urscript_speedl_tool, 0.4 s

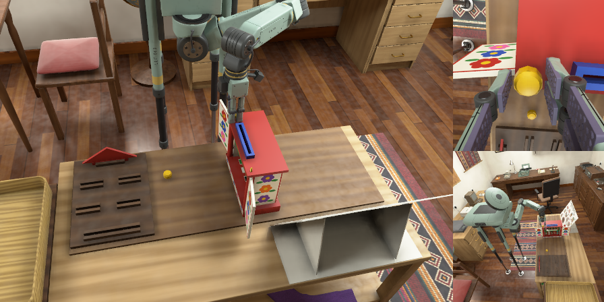R 57 804 903, 0 100 0, 30 0 -95, 35. Base. Camera 1782, 3 74 68, 100 -5 0

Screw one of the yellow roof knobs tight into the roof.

speedl(in_tool([0.000, 0.000, 0.000, 0.00, 0.00, -0.08]), a=5)
rq_move(255)
set_base([0.000, 0.000, 0.000])
